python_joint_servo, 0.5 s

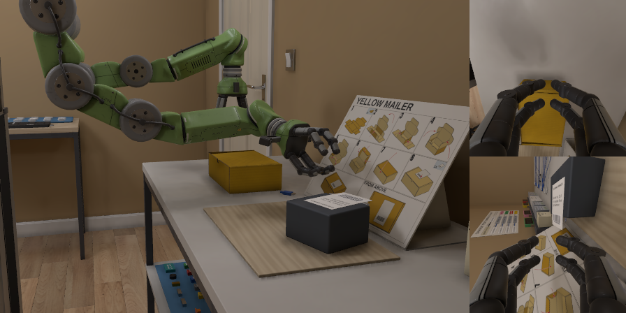R joints -4 11 39 45 -45 -92 -73, 653 -394 919, 31 -91 -28, -10 26 -96, 26, tips 18 -21 147, 18 21 147, -18 21 147, -18 -21 147. L joints -6 16 70 27 61 -149 -111, 592 143 937, -1 0 -100, 100 3 -1, 8, tips 18 12 146, 18 -12 147, -18 -12 147, -18 12 146. Torso joints 655. Base. Camera 159 -1356 1123, 28 94 -18, 96 -28 0
right.servo_j([-0.065, 0.200, 0.678, 0.791, -0.781, -1.605, -1.271])
right.gripper.move(0.026)
right.move_thumb(0.018, -0.021, 0.147)
right.move_index(0.018, 0.021, 0.147)
right.move_middle(-0.018, 0.021, 0.147)
right.move_ring(-0.018, -0.021, 0.147)
left.servo_j([-0.106, 0.286, 1.218, 0.466, 1.064, -2.598, -1.938])
left.gripper.move(0.008)
left.move_thumb(0.018, 0.012, 0.146)
left.move_index(0.018, -0.012, 0.147)
left.move_middle(-0.018, -0.012, 0.147)
left.move_ring(-0.018, 0.012, 0.146)
torso.move(0.655)
base.move(0.000, 0.000, 0.000)

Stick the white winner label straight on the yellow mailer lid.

right.servo_j([-0.056, 0.219, 0.653, 0.765, -0.814, -1.589, -1.232])
left.servo_j([-0.105, 0.286, 1.194, 0.490, 1.053, -2.587, -1.974])
left.move_thumb(0.018, 0.012, 0.147)
left.move_ring(-0.018, 0.012, 0.147)
torso.move(0.659)
